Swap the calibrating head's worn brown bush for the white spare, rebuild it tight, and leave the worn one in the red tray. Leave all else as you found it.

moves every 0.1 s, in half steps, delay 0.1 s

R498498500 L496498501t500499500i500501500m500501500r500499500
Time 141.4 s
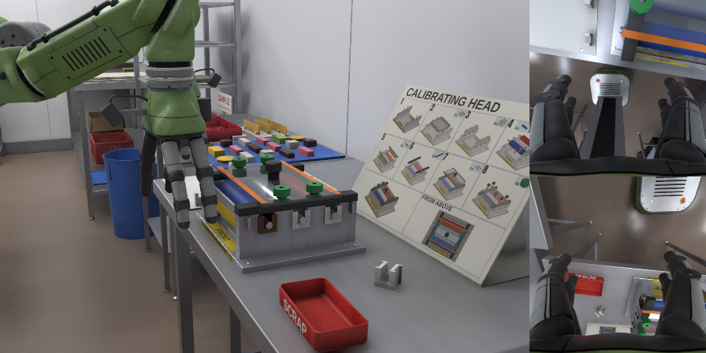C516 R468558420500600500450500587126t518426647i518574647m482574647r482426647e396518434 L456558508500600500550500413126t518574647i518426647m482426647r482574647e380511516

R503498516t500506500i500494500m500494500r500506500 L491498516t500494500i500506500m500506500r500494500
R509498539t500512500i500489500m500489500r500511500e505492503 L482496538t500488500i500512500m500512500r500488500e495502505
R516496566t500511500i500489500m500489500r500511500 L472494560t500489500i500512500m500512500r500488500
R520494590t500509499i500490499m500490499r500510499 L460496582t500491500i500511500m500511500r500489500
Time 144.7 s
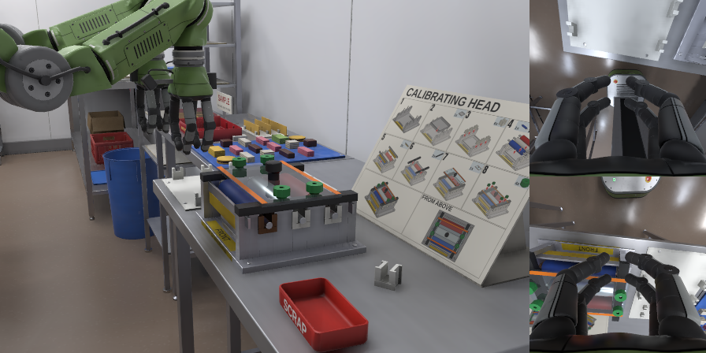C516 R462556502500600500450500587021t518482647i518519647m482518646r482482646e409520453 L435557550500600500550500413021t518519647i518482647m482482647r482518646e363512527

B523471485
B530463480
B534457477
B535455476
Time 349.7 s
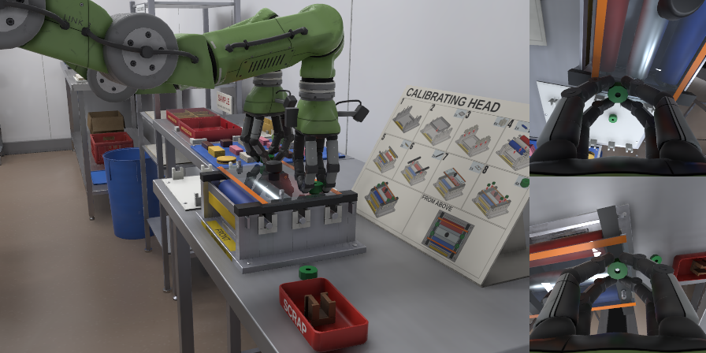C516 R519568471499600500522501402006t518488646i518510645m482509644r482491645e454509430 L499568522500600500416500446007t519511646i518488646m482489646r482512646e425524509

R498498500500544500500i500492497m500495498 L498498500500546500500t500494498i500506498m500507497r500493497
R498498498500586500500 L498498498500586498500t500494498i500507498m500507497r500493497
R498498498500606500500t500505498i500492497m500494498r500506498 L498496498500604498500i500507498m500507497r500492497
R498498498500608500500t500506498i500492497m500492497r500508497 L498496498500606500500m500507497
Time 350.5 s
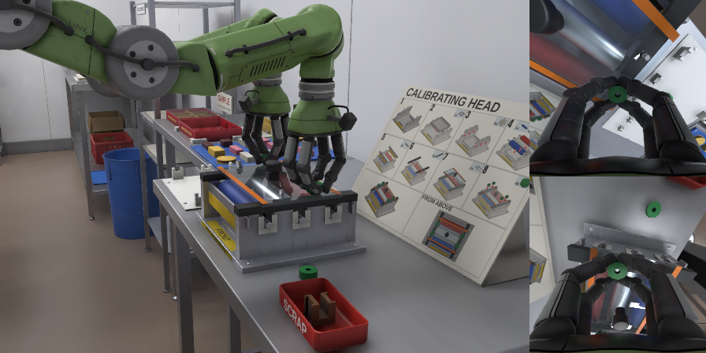C516 R519568471500600500414500449001t518490645i518508645m482507644r482493645e454513430 L499568522500600500423500564000t519508645i518492645m482492645r482507645e424522509

R498496498500608500500t500507497 L498498498500606500500
R498496498500608500500 L496496501500606500500
R498496498500608500500t500508497i500490496m500489496r500511496 L498498500500608500500t500499500i500501500m500501500r500499500
R498496498500608500500i500488495m500490496r500512495 L498498498500608500500t499500500i500501500
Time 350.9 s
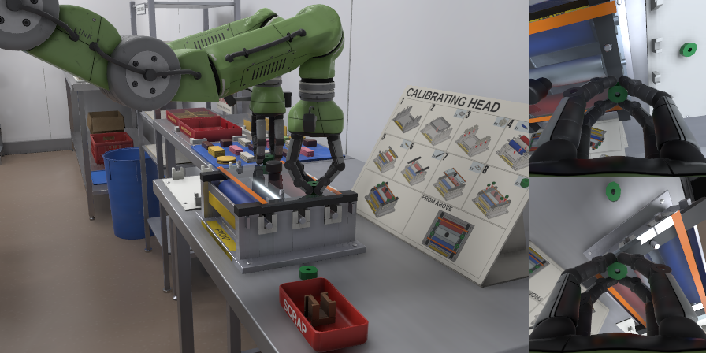C516 R519568471500600500404500529001t519490645i518507645m482507644r482494644e454516430 L499568522500600500493500600001t519508646i518491646m482491646r482508646e423518509

R497496496500608500500m500489496 L496498499500608498500i500500501m500501500r500500501
R498498498500608500500t499507497i500488494m500489495r500512494 L498498498500608498500t499501500
R498498498500610500500i500489495m500489496r500511495 L498498500500608500500
R497496496500610502500t499506498i500490495m500490496r500509495 L498498498500608500500m500500499
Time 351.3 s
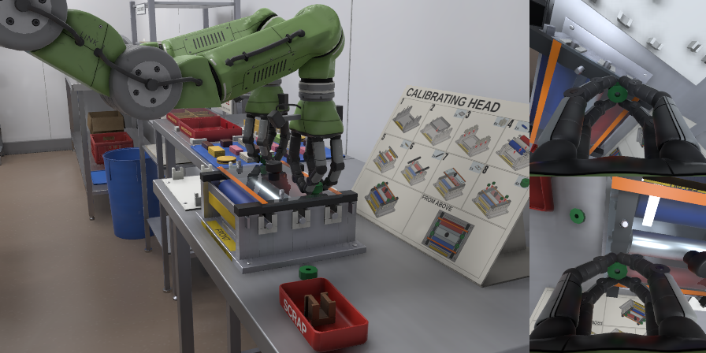C516 R519568471500600500456500590000t519492644i518506645m482507644r482495645e454519430 L499568522500600499569500573002t519509646i518490647m482491646r482509647e423516509

R498498498500608502500t500505498i500491496m500491496r500508496 L498498500500608500500
R496498499500608500500i500492497m500492497r500507497 L498498500500606500500i500500499r500500499
R496496499500608500500t500503499i500496498m500495498r500503498 L496500499500606498500t500498500e498480500
R496496499500608500500 L496498499500608498500m500500501r500499499
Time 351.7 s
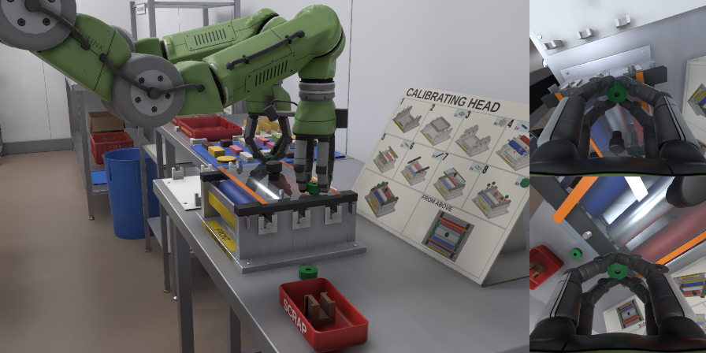C516 R519568471500600501537499593000t519493645i518503644m482507645r482498644e455522431 L499568522499600499600501500005t518509646i518488647m482492645r482510647e423513509

R496496499500610500500t500502500i500500499m500497499r500499500 L496498501500608498500t500501500
R496496499500610500500t500501501i500502501m500498500r500498502 L496498501500608498500i500501500
R498494498500610500500t499500500i500504502m500499500r500495503 L496498501500608500500t499501501
R498494498500602500500r500495502 L498498500502608500500
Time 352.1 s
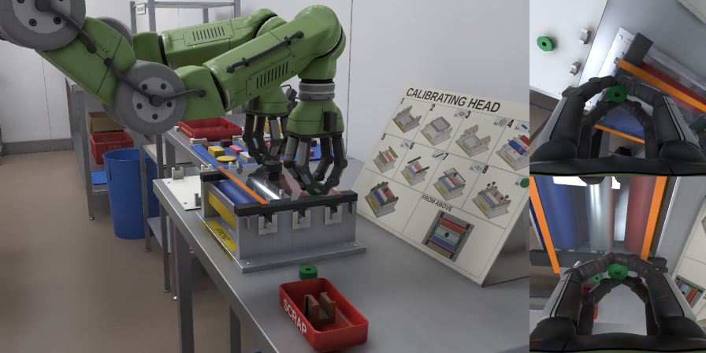C516 R519568471500600500593500537000t519492646i518502644m482509646r482501643e455525431 L498568522500600499568500427004t519508646i518488647m482496645r482510646e422509509

R498496498500564500500t500500499i500501500m500499499r500498500 L498498502500608498500
R498496498500516500500 L498498500500602498500m500496501
R498496498500458500500t500499500i500502500m500501500r500497500 L498498500500562500500t499505501i500500499m500493502r500501500
R498496498500414500500t500501500i500501500m500499500r500499500 L498498500500514500500t499511501i500496500m500488502r500505500
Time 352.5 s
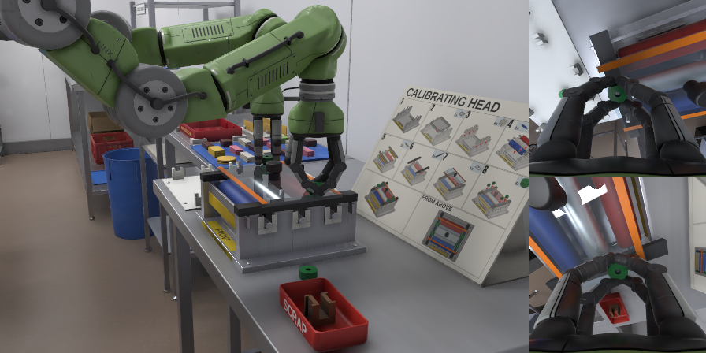C516 R519568471500600501600500508000t519491645i518502644m482510645r482500643e456526431 L498568522500600500500500400000t520504645i518488647m482497644r482511647e422507509

R498496498500394500500 L498496500500456500500t499514502i500494500m500485503r500507500
R498496498500396500500 L500496500500410500500t499506502i500502500m500491503r500498500
R498498500500434500500i500493497r500506497 L500498500500390500500t499500500i500502499m500498501r500498499
R496500501500476500500i500489496r500508496 L498500498500394500500t499493498i500509497m500510497r500490497
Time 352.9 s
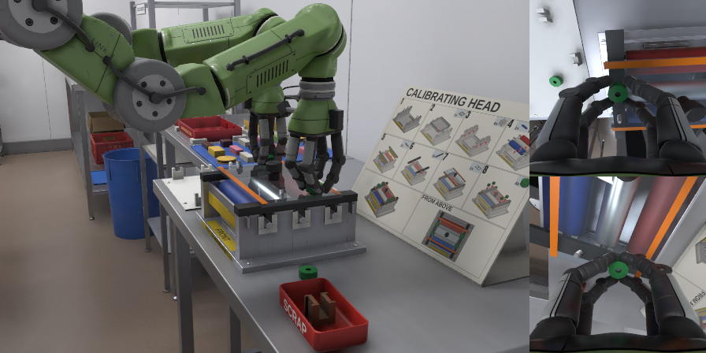C516 R519568471500600500569500573003t519492645i518511647m482509645r482493646e456524431 L499568522500600500541500409012t519514646i518486647m482487646r482514647e422507509

Ri500488494r500509495 L498500498500434500500t499491496i500513494m500515494r500487494
Ri500487494r500510495 L496498499500476500500t500501500i500499500m500499500r500501500
Ri500485493r500511494 Lt500499500i500502500m500504499r500498500
Ri500484493r500512494 Lt500495498i500506497m500509496r500493497
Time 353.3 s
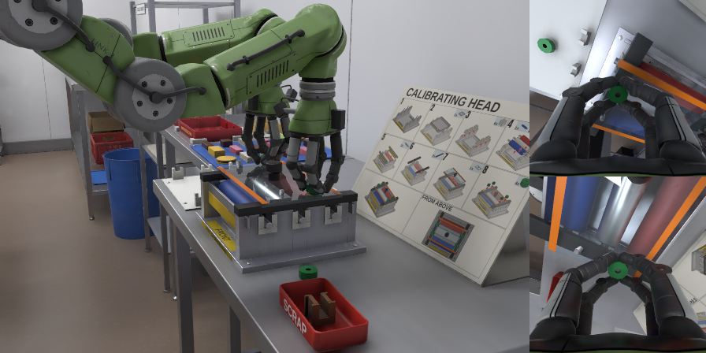C516 R519568471500600500565500576001t519492645i518509646m482509645r482494645e456524431 L498568522500600499574500433004t519511645i518491645m482490646r482509645e422510509

Ri500483492r500513493 Li500508497
Ri500482491r500514493 Lt500494498r500492497
Ri500481490
Ri500481490r500515492
Rt499499500i500480489m500499499r500516491 Lt500494498i500507498m500509497
Ri500480489r500517491
hold
Ri500479489r500518491
R498498498500524500500i500479488r500518490 L498496500500526500500t499497498i500505498m500506497r500495498
R498498498500570500500i500479488r500519490 L498496500500570500500t499498499i500503499m500505498r500496499
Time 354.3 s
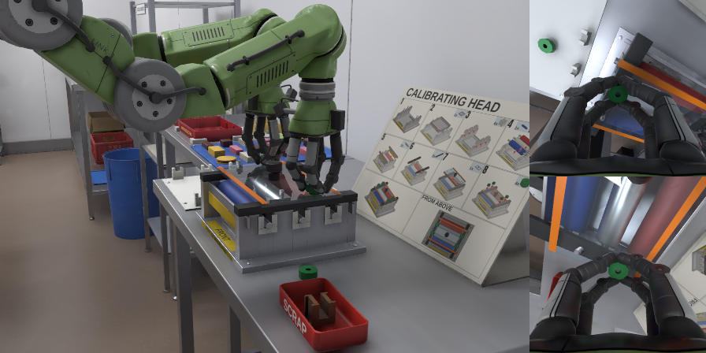C516 R519568471500600500565500576000t518491645i518506645m482510645r482496644e455524431 L498568522500600500574500432000t519508645i518492645m482492646r482508645e422510509

R498496500500574500500t501501500i500479488r500518490 L498496498500574500500i500503499m500504499r500496499
R498496500500540500500m500496500r500517490 L498496498500540500500t499499500
Lm500501499
Rt500503499i500481488 Li500504499m500499500
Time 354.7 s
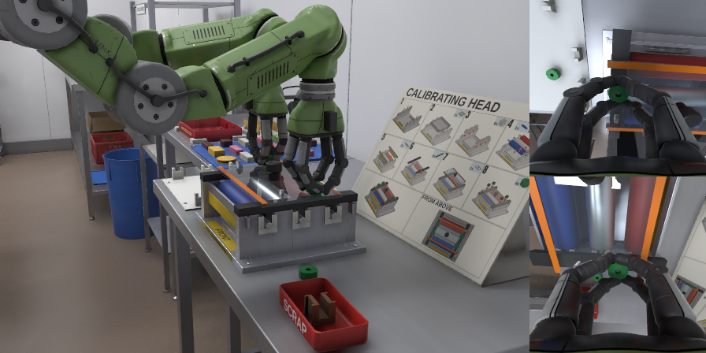C516 R519568471499600500589501545000t519490646i518503644m482512646r482499643e456525431 L498568522499600500540500408000t519506644i518491646m482496645r482510646e422508509

Rr500517489 Lt499502501i500503499r500496499
R498496498500530498500 L498498498500522498500i500502499m500497500r500498499
R498496498500574498500r500518489 L498498498500560498500i500502500m500497501
R498496498500600500500 L496496501500584500500t499503501r500499499
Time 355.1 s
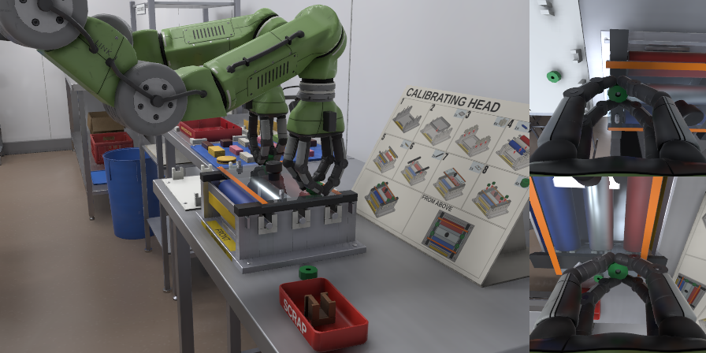C516 R519568471500600500592500538000t519490646i518502644m482511647r482499643e456525431 L498568522500600500534500406000t519506645i518490646m482495645r482509646e422508509

R498496498500602500500 L498498500500586500500i500501500m500496502r500499500e504482501
R498496498500592500500t500499499i500485488m500499498r500514489 L498498498500574500500m500496502
R498496498500558500500t500494500i500493492m500504499r500505493 L498496498500542500500t499507503i500499500m500492503r500500499
R498496498500514500500t500494501i500497494m500505500r500500495 L498496500500504500500t499510503i500496500m500487503r500504500
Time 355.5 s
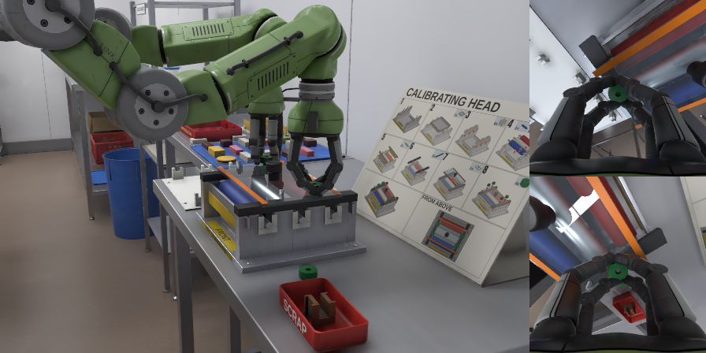C516 R519568471500600500596500473000t519489646i518502643m482512646r482499643e456527431 L498568522500600500475500403001t520505644i518488647m482498644r482511647e422505509

R498494498500460500500t499495501i500501496r500496497 L498498500500450500500t499511502i500495499m500484503r500506500
R498492498500416500500t499495501i500503498m500505501r500494499 L498498500500406500500t499509500i500495499m500484502r500506500
R498492498500394498500t499495501i500504500m500506501r500493501 L496500499500388500500t499505500
R496494499502390498500t500496501i500504501m500505501r500493502 L496498499502386500500t500501500i500499500m500497500r500502500
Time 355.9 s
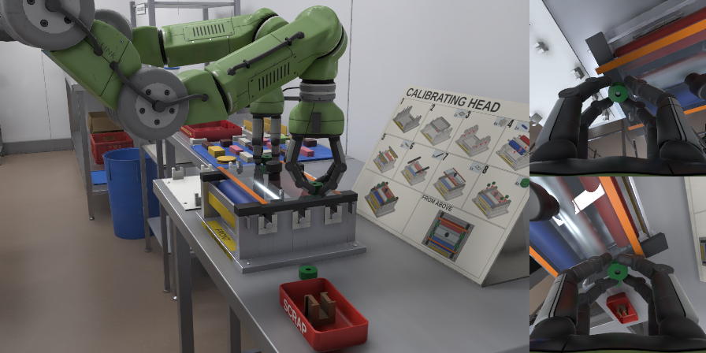C516 R519568471499600500600501501007t518484646i518507642m482515646r482493641e456526431 L498568522500600499506499400017t519517647i518483647m482484646r482516647e422506509

R496496499500388500500t500499501i500505502m500502501r500494503 L498498498502386500500
R498500498500386500500t500501500i500505502m500499500r500494503 L500498498500386500500m500501500
R498500498500386500500i500504503m500499500r500496503 L498500500500386500500
R498500498500386500500t500504500m500496500r500499502 L498500500500386500500t500496500i500503500m500503500r500497500
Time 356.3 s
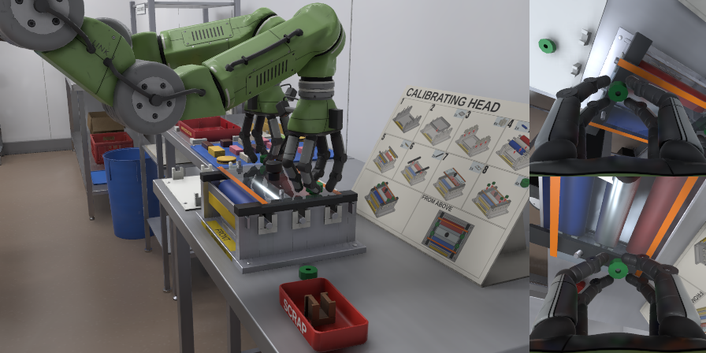C516 R519568471500600500564500577016t518481647i518513643m482519647r482485644e456524431 L498568522500600500580500440020t519518647i518482646m482481646r482518646e422510509

R498498500500386500500t500505500i500500502m500495500r500502501 L498498498500386500500t500495500i500505500m500504500r500495500
R498498500500398500500t500505500i500498501m500495500r500504501 L498498498500396500500t500495500m500504500
R498498500500440500500t500505500i500497501m500495500r500504501 L498498500500438500500t500496500i500505500m500505500r500495500
R498500498500480500500i500496500m500496500r500505500 Lm500504500
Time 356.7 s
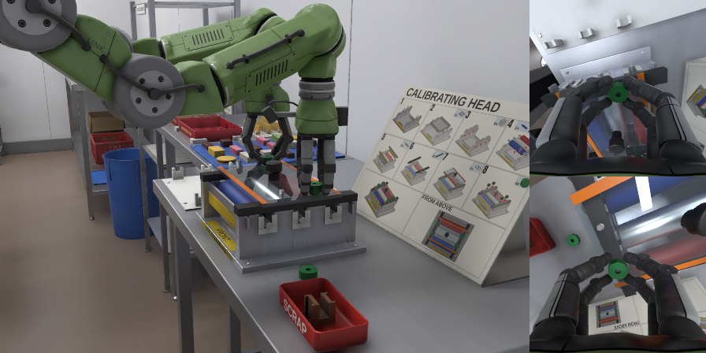C516 R519568471500600500486500599013t518486647i518515646m482515647r482485646e455522431 L498568522500600500598500520011t519513647i518486647m482485646r482514646e422514509

Rt500502499i500498499m500498499r500503499 Lt500497499i500504499m500504499r500496499
Rt500506498i500493497m500492497r500508497 L498500498t500493497i500509496m500508496r500491496
R498498498500512500500t501500500i500498500m500498500r500502500 L498500498500510500500t500495498i500506497m500505497r500493497
R498498498500552500500t500501500m500498500r500502500 L498498498500550500500t500497499i500503499m500503499r500496498
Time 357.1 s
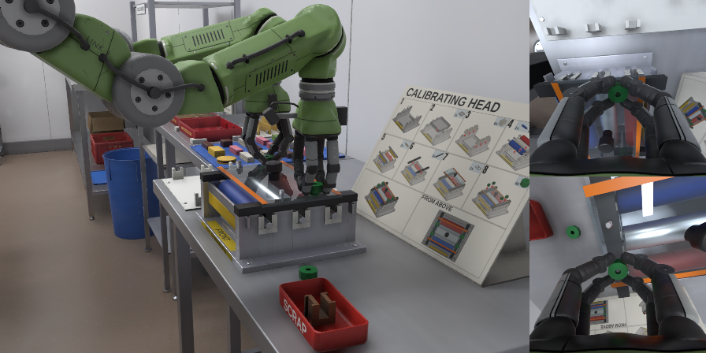C516 R519568471500600500477500597005t518490646i518511645m482511646r482489646e455522431 L498568522500600500596500529002t519509646i518491646m482489646r482511646e422514509

R498498500500580500500t500504498i500495498m500493497r500507497 L496498499500580500500t500497499i500504498m500504499r500494498
R496498501500556500500t500508496i500490495m500488494r500512494 L496498499500558500500t499497498i500507497m500505498r500492497
R498496498500520500500t500505498i500494497m500491496r500507497 Lt499497499m500504499r500492497
R498496498i500497499m500493498r500505498 L498496500t499499500i500506498
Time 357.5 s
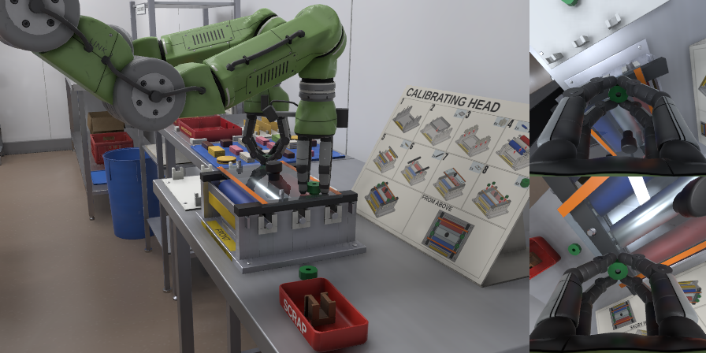C516 R519568471500600500518500598000t519492645i518508645m482509646r482493645e455523431 L498568522500600500599500488000t519506645i518492645m482494644r482509645e422513509

Rr500504499 Lt499499500
Rt499500500i500499500m500497499r500501500 Lr500494498
Lt499500500i500504499m500501500r500495499
Rt500499500i500501500m500498499r500500499 Lt499502500i500503499m500498500r500497499
Rt500498501i500501501m500500499r500498501 Lt499504501i500501500m500497501r500499500
R496484501t500493501i500507501m500506500r500492501 L498484500t499509502i500494501m500491502r500506501e504486501
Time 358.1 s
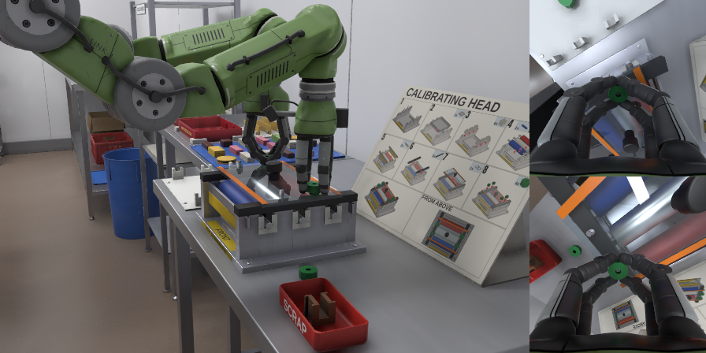C516 R519568471500600500519500598001t519492646i518509645m482509646r482492645e455523431 L498568522500600500599500488000t519506645i518492645m482494644r482509646e422512509

R496464499t500489501i500510501m500510501r500489501 L498464500t499512502i500489501m500487502r500510501
R495452483500474498500t500489501i500511501m500510501r500489501 L490450514500472500500t499512501i500488501m500487502r500510500
R493454459500432500500t500495500i500506500m500506500r500493500 L476454537500424500500t500506500i500493500m500492501
R487468429500408500500i500502500m500502500r500498500 L462470563500396500500t500502500i500498500m500498500r500502500
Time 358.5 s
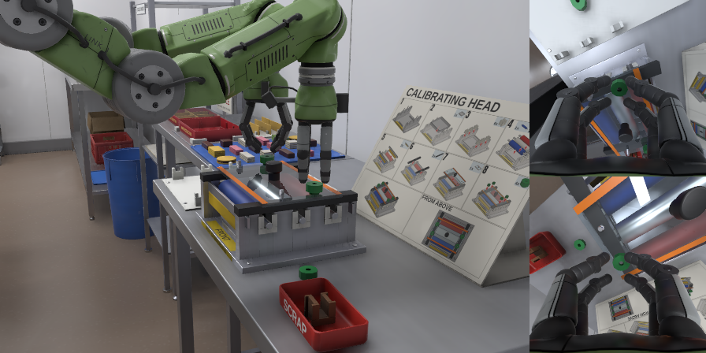C516 R519561468500600501504499600022t519481647i518519646m482519647r482482647e455521430 L497560525500600500600500504022t518519647i518481647m482481647r482518647e422509510

R487488401500402500500 L450494586500388502500t500499500
R487514401498400500500e462486458 L447524591500386502500
R488538423498400500500m500499500 L452552584500388502500
R491568451498400500500 L459574576500388502500
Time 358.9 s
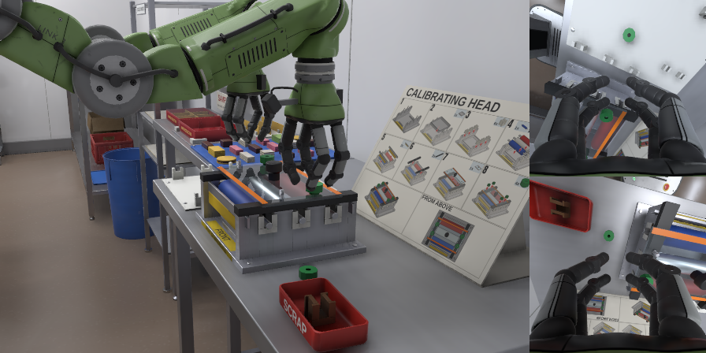C516 R516560449500600501435499576022t519481647i518519646m482520647r482481647e448517422 L487562543500600499562500578022t518519647i518481646m482481647r482519647e417513514

R495596474498400498500 L462588570500388500500
R498596488500404498500 L467582557502392500500
R497578494500410498500 L477560541502398502500
R497550496500432498500 L484536523502422500500
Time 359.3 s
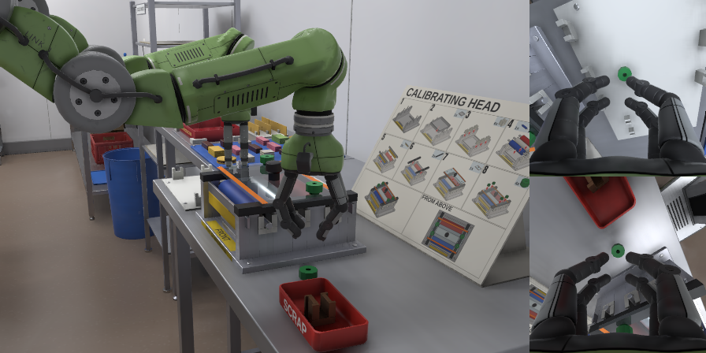C516 R516579444499600500401499512022t519481647i518519646m482519646r482481647e443521418 L480579557500600499484501599022t518519647i518481646m482481646r482519647e413522518

R495524497500464498500 L490516510502458500500
R497506496502486498500 L494506503502484500500
R498502498
R498500500500500500500
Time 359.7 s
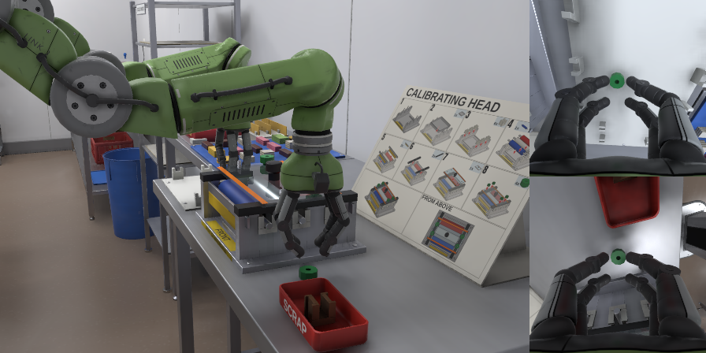C516 R516584443500600501401500487022t519481647i518519646m482519646r482481647e443523418 L478583559500600500456500590022t518519647i518481646m482481646r482519647e413525519

hold
hold
hold
R498524498 L497522496
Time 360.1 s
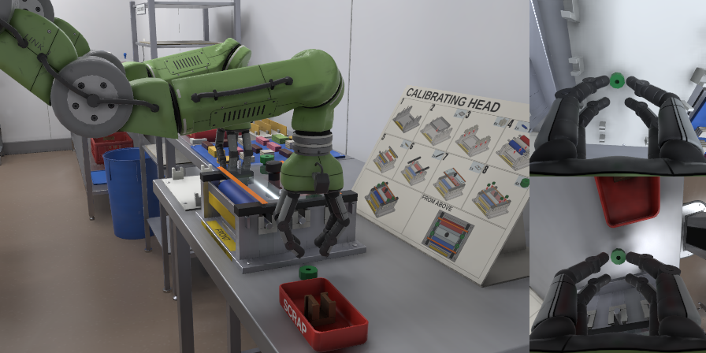C516 R516584444500600500401500487022t519481647i518519646m482519646r482481647e443523418 L478583559500600500456500590022t518519647i518481646m482481646r482519647e413525519

R495546497500502500500 L499546496
R497548496 L500546498
R500536500 L498536498
R498522500500500498500 L498522498
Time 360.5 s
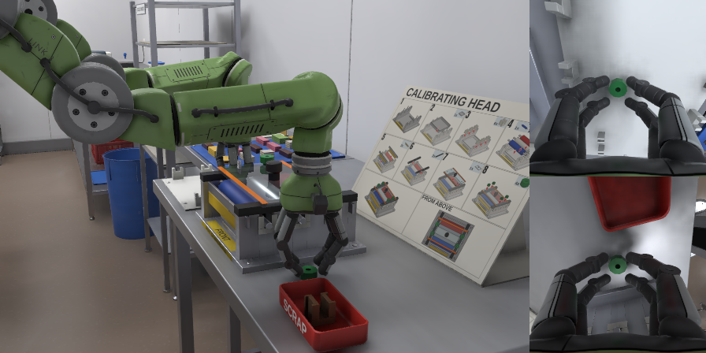C516 R516593443499600500401499488022t519481647i518519646m482519646r482481647e443525418 L478591559499600500456500590022t518519647i518481646m482481646r482519647e413527519

R498510498t500503500i500498500m500498500r500503500 L498510498t500497500i500502500m500503500r500497500
Rt500505500i500496500m500495500r500505500 Lt500495500i500505500m500505500r500495500
Rt500505500r500505500 L498500498t500495500r500495500
Rt500505500i500496500m500495500r500505500 Lt500495500i500505500m500505500r500495500
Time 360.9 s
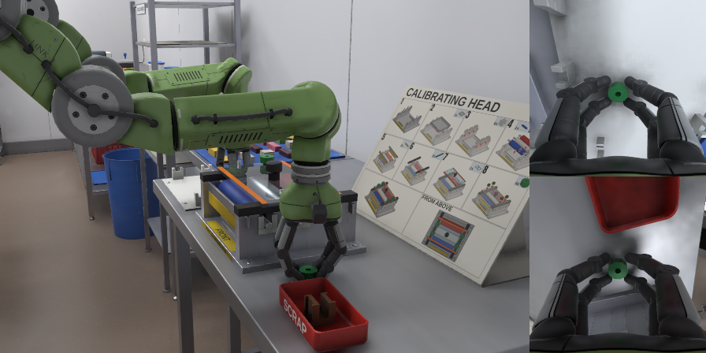C516 R515595443500600500401500488017t519484647i518517646m482516647r482484647e443526418 L478594559500600500456500590016t518515647i518483646m482484647r482516647e413527519

Rt500505500i500496500m500495500r500505500 Lt500496500i500505500m500505500r500495500
Rt500503500i500496500 Lt500498499i500502499m500502499r500497499
Ri500499499m500498499r500502499 Lt500494498i500508497m500508497r500491497
Rt500505498i500493498m500492497r500508497 Lt500499500i500501500m500502500r500498500
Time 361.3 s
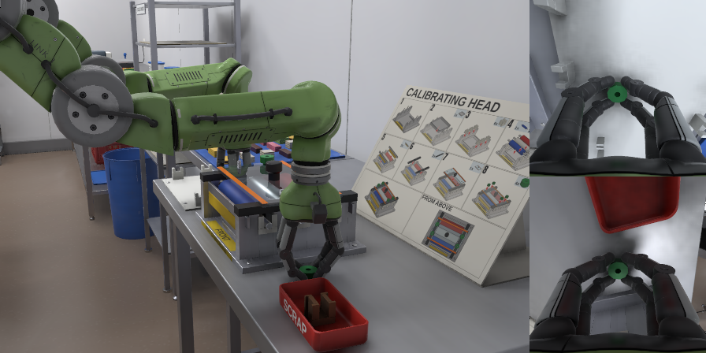C516 R515595443500600500401500488007t519489647i518513646m482511647r482489647e443526418 L478594559500600500456500590007t518511646i518488646m482488646r482511646e413527519

Rt500509496i500488495m500487494r500513494 Lt500495499i500507498m500507498r500493498
R498496500 L498496500t500492496i500512495m500512495r500488494
R498484500i500492496m500491496r500509496 L498484500t500491496i500513494m500513494r500487494
R498470498500492500500t499505498i500494498m500493498r500507498 L498468498500492498500t500495498i500508497m500508497r500492496
